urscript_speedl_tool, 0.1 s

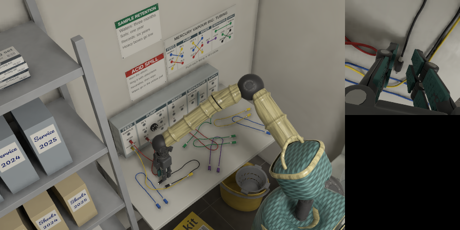R -150 1491 1065, -3 100 -3, 67 -1 -75, 26. Base. Camera 1539, -5 71 71, 100 7 0

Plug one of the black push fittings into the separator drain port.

speedl(in_tool([0.011, 0.005, 0.081, 0.00, 0.00, 0.00]), a=5)
rq_move(195)
set_base([0.000, 0.000, 0.00])
